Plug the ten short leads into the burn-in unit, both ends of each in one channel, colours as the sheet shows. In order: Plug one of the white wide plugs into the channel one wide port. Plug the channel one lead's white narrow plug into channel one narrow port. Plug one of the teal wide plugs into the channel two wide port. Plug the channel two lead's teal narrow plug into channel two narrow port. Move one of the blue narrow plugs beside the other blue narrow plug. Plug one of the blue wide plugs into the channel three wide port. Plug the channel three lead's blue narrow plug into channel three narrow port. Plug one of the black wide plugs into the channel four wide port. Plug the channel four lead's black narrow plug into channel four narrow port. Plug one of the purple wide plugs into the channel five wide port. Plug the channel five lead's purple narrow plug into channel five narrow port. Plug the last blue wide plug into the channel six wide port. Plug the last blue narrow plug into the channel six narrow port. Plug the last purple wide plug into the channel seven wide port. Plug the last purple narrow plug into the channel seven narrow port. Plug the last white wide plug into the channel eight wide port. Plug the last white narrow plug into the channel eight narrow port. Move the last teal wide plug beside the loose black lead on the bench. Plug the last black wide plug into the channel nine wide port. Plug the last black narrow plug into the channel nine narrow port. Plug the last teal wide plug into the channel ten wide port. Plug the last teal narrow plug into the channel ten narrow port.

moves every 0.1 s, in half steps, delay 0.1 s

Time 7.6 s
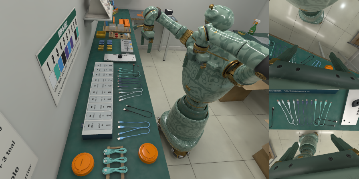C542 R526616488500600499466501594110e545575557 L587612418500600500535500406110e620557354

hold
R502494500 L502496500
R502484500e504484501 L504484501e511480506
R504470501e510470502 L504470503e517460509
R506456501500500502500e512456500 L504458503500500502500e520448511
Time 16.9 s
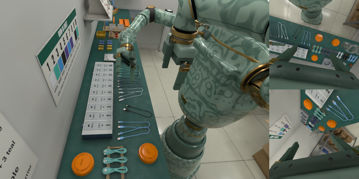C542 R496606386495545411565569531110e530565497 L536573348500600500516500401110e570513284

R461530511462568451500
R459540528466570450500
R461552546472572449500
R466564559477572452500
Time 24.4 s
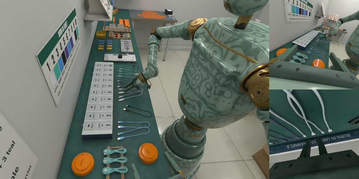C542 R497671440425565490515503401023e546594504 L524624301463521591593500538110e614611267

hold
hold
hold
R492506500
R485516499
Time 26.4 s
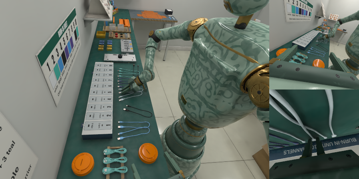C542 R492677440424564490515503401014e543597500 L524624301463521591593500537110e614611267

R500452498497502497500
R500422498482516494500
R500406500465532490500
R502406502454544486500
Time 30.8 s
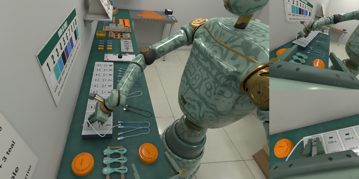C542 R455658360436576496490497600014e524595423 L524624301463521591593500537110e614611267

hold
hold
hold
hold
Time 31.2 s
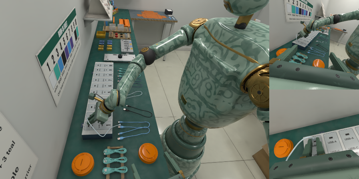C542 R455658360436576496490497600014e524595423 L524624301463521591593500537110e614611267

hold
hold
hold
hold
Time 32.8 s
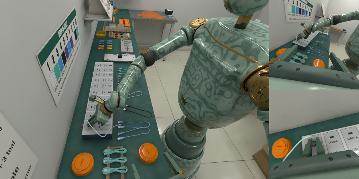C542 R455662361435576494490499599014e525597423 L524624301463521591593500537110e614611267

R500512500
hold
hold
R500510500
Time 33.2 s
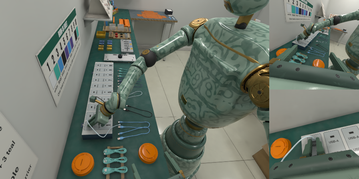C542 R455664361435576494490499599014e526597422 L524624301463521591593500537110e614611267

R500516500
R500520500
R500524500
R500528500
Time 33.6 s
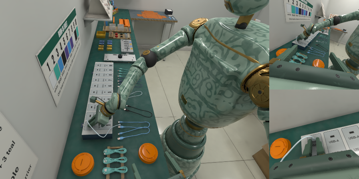C542 R455664361434575494490499599014e527598421 L524624301463521591593500537110e614611267

R500528500
hold
hold
R500514500
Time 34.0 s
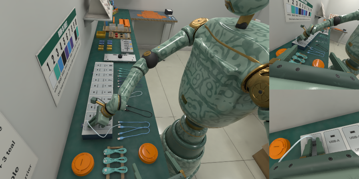C542 R455665361433574494490499599014e527598420 L524624301463521591593500537110e614611267

R500502500
R500500500
hold
hold
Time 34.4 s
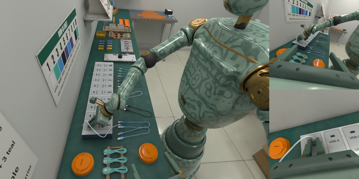C542 R455665361435576494490499599014e526598421 L524624301463521591593500538110e614611267

hold
R500500500498500500510
R500500500498500500509
hold
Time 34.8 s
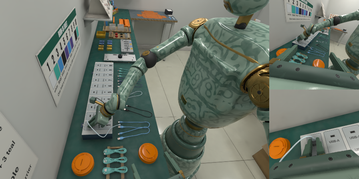C542 R455665360435576494490500599024e526598421 L524624301463521591593500538110e614611267

hold
R502496502
R511482502
R523460503502500500500e481484533
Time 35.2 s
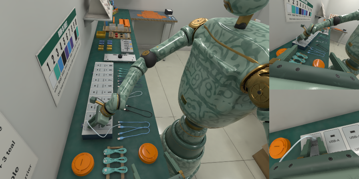C542 R456664361435576493490500599023e526598423 L524624300463521591593500538110e614611267

R539428508e472476549
R554408510503500497500e471470554
R573420512518492488500e479472535
R587452515534484478500e487476507
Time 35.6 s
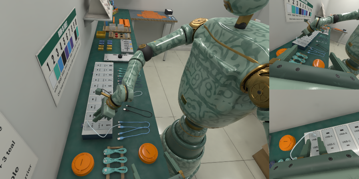C542 R466648362437578496488495599023e520593432 L524624301463521591593500537110e614611267

R596490515546478467500e498484482
R598518515550474460500e507492466
R596538515549470456500
R587550515545470455500
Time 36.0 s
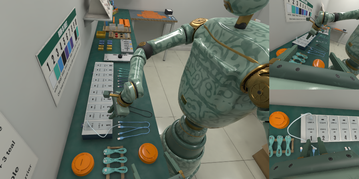C542 R483649365456589512469473591023e520591430 L524624301463521591593500537110e614611267

R571558513536474459500
R549560509527480467500
R526550504516488480500
R506534501506494490500
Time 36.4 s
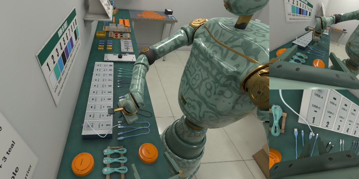C542 R496662367478593528445464576023e526595420 L524624301463521591593500537110e614611267

R500518500
hold
hold
hold
hold
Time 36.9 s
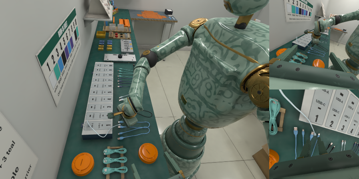C542 R496664367479594528444465575023e527597419 L524624301463521591593500537110e614611267

R494514508498502502497
R489532513
R486546518498500502500
R487546515
R491538512498500502500
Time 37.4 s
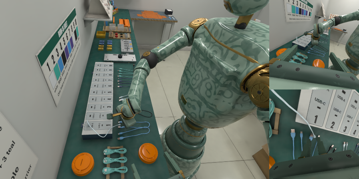C542 R494671370478593528445464576020e528600420 L524624301463521591593500538110e614611267

R495524505
R497510503
hold
hold
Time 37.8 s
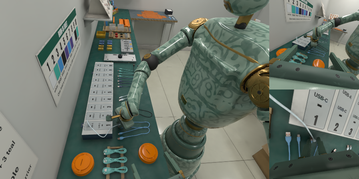C542 R493676371477593528445464576020e529601420 L524624301463521591593500537110e614611267

R502500500
R502500500500500500480
hold
hold
hold
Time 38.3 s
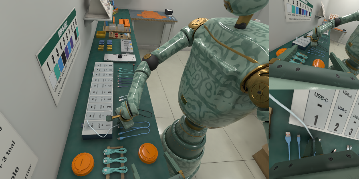C542 R493676371477593527445464576009e529602420 L524624301463521591593500537110e614611267

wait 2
R500486502495502507500
R500468500489506515500
R498448498481512525500
R493434497474518530500
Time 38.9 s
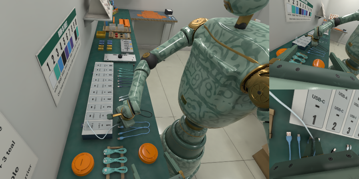C542 R493671370471593523450465579009e526600426 L524624301463521591593500537110e614611267

R488432494467520536500
R480436492466520539500e481484543
R468450487466520539500e488490529
R455464482464520539500e496500517
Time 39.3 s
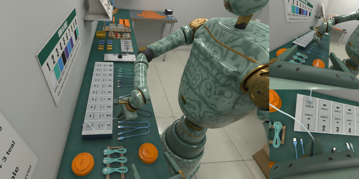C542 R490659369452587510468472590009e522598434 L524624301463521591593500537110e614611267

R443478476463518537500e502508508
R435490474465516537500e505510497
R435504478474512529500
R447516481482508519500
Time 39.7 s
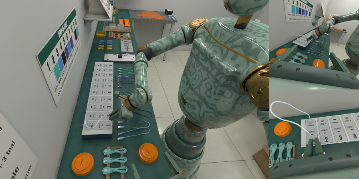C542 R477654364428570497487492599009e523599435 L524624301463521591593500537110e614611267

R467522489490504510500
R485520495
R496512501
hold
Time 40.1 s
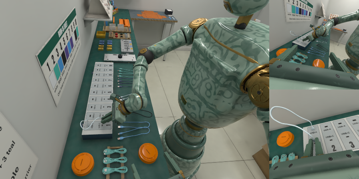C542 R471658362424564494490497599009e524601433 L524624301463521591593500538110e614611267

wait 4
R500500500
hold
hold
hold
R502504500496500501500
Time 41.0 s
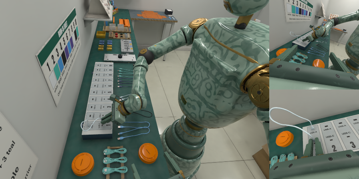C542 R471659362424565494490497599009e524601433 L524624301463521591593500537110e614611267

R502510498494500501500
R502514500
R502512500
R500512500
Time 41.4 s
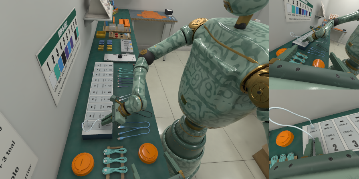C542 R471661362423564493490499600009e525602433 L524624301463521591593500537110e614611267

R500512500
R500512500
R500514502
hold
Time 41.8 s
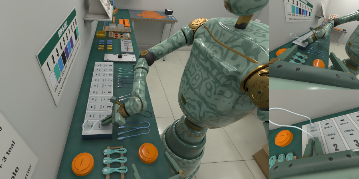C542 R471663362423563493490499600009e526603432 L524624301463521591593500537110e614611267

R500514500
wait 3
R502512498
R500512500
R500512502e497494503
hold
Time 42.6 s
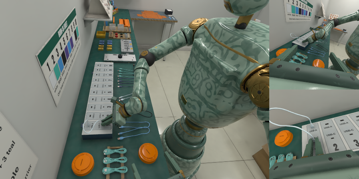C542 R471663362422563493490499600009e526603432 L524624301463521591593500537110e614611267

R500514500
hold
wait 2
R500520500
R500524500
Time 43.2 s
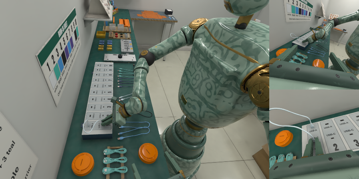C542 R471663362422562493490499600009e525603432 L524624301463521591593500537110e614611267

R500530500
R500532500
R500526500
hold
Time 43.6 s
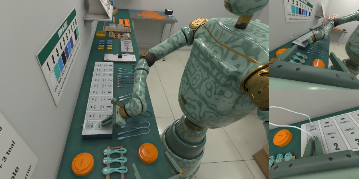C542 R471665362422562493490499600009e526604431 L524624301463521591593500538110e614611267

R500508500
R500500500
R500498500
hold
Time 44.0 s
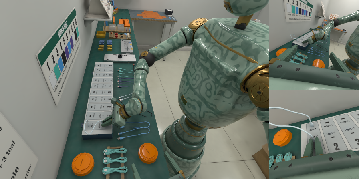C542 R471665362423564493490499600009e526603432 L524624300463521591593500538110e614611267

hold
hold
R502498500498500500514
hold
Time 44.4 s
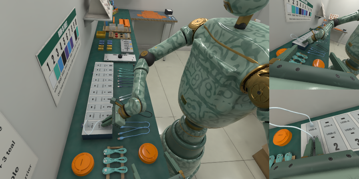C542 R471665362424564493490499600009e526603432 L524624301463521591593500538110e614611267

hold
hold
R502498502
R516486507502498498500
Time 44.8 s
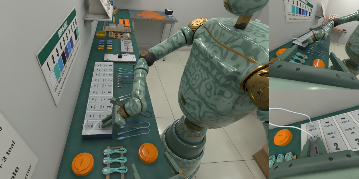C542 R471664362423564492490500600023e526603432 L524624301463521591593500538110e614611267

R534472513507496494500
R553456533517488486500e482478545
R563448553527478475500e473464562
R559452571534468468500e469452573
